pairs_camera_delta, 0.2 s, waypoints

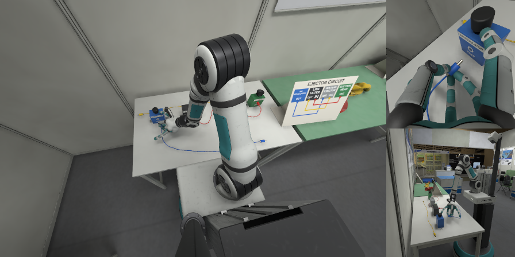R -201 -15 826, -80 13 59, 60 30 74, 10, tips 0 -12 145, 88 -29 145, 7 11 146, -6 11 145, -89 -29 145. Base. Camera 776, 0 -51 -86

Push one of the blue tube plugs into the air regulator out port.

position x=-7 y=-10 z=+7 rotation rx=-0.2 ry=+0.1 rz=+0.2 grip=-10 thumb thumb_x=+0 thumb_y=+21 thumb_z=-15 index index_x=+1 index_y=-1 index_z=+0 middle middle_x=-12 middle_y=-18 middle_z=-14 ring ring_x=+10 ring_y=-16 ring_z=-13 little little_x=+0 little_y=+0 little_z=+0 | base forward=+0 left=+0 turn_left=+0.0
